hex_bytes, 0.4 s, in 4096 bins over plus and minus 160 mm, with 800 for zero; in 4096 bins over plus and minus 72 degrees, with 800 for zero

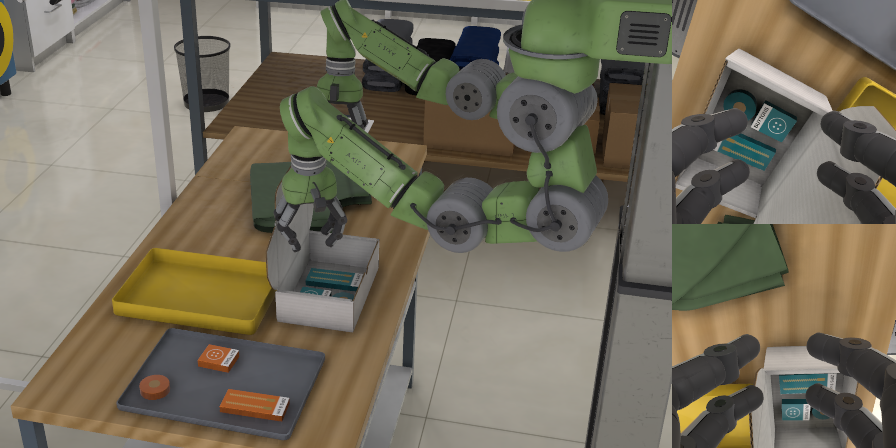R -2 918 1915, -4 99 -13, 97 0 -25, 28, tips 18 -22 146, 18 22 146, -18 22 146, -18 -22 146. L -51 935 1561, 0 99 10, -97 3 -23, 44, tips 18 30 147, 18 -30 146, -18 -31 146, -18 31 146. Base. Camera 1141, 0 50 86, 100 1 0

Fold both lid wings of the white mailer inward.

5846E482E7F9805801C668008008008008008008008008008008008007B0A456E682A7D3A5ACA28007907ED8008747EE8008747EE8007897EE800800800
